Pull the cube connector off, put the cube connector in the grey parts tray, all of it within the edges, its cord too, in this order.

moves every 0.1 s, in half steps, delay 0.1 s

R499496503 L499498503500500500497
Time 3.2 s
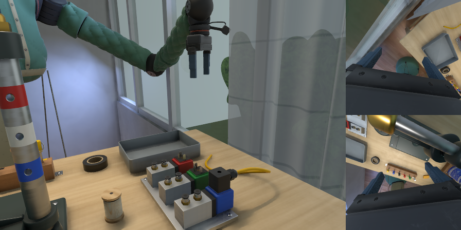C515 R424491329500600500453500412110e310463282 L522519445500600500453500412110e473511552

L495502487497498499500e508492489
L492508462492492497492e516478492
L487514435485488497500e523466488
L501498502500500500500
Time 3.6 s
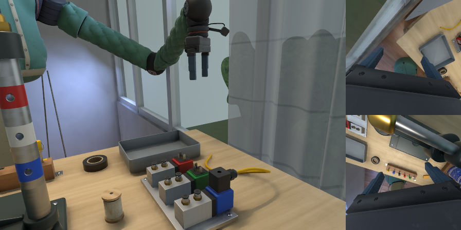C515 R424491329500600500453500412110e310463282 L521520442501600498454499411102e474509552

hold
hold
hold
hold
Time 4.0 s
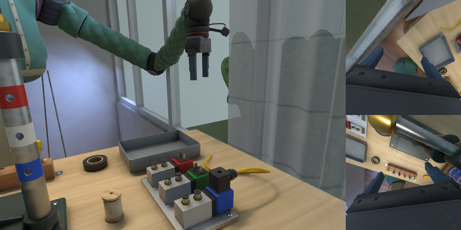C515 R424491329500600500453500412110e310463282 L521521442500600499454499411102e474510551

hold
L500498500
L502500495498498501500
L506502486498494501500
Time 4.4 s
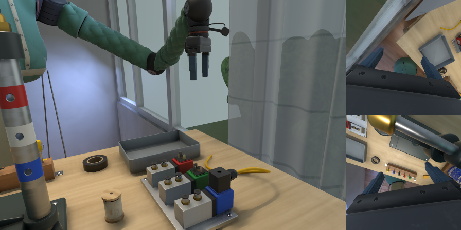C515 R424491330500600500453500412110e310463282 L522521441500600499455499411102e474510551

L510504475498490501500
L512508462496488502500e510502454
L516510452496486502500e510500445
L517510442496484502500e510502432
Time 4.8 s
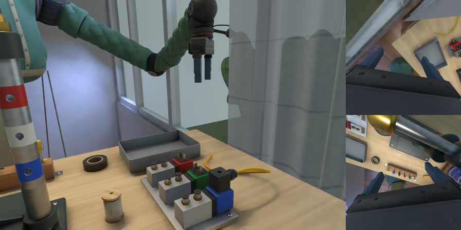C515 R424491330500600500453500412110e310463282 L524523434499600497462497408102e475510546

L516514435497482504500e509502426
L502500504501500502500
R499496503 L500500500501500502500
L499498503
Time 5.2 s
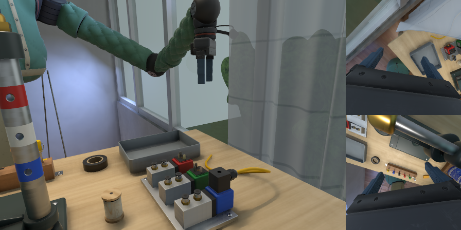C515 R424491329500600500453500412110e310463282 L525523431499600496465496406102e475511541

hold
R497496504
R497496504
L494500496500498500500
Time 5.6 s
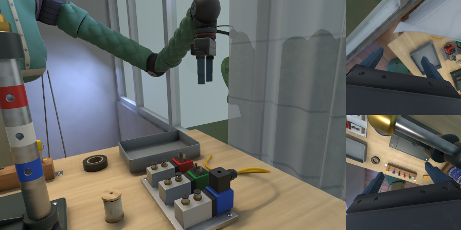C515 R424491329500600500453500412110e310463282 L525523431499600496465496406102e475511541

L482506478497492499500e499506476
L466514452495482498500e499510467
L453520434492476497500e495518460
L439522421488472499500e491524453
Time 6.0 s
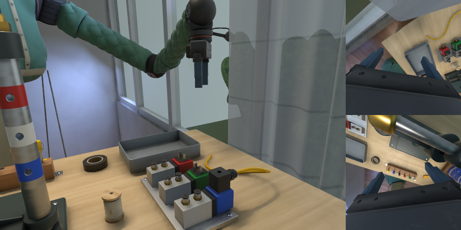C515 R424491330500600500453500412110e310462282 L520526423500600494474494404102e475512538

L432522416487470500500e490524449
L433520422487470502500e489522452
L439514434487474502500e490518458
L455508451490482503500e493514468
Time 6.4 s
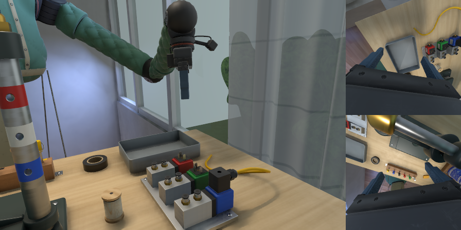C515 R424491329500600500453500412110e310462282 L506531405502599485496485401102e473517530

L474504475494490501500e495508478
L490498494
L498496501498500501500
hold
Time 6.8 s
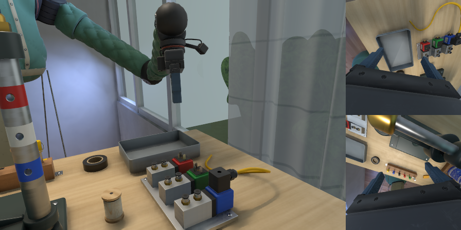C515 R424491330500600500453500412110e310462282 L501532400503598482503482402102e471519527

hold
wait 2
L498496505
L498494505
L498494505
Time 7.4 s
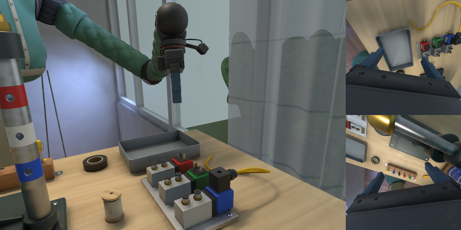C515 R424491329500600500453500412110e310462282 L501532400502598482503482402102e471519527

hold
hold
hold
L503498485503496501496
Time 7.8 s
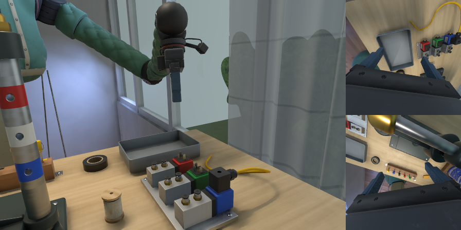C515 R424491330500600500453500412110e310462282 L501532400502598482503481402102e471519527

L510500463503492501487
L517500437505486502500
L523500418508482503492
L525502409508480503500
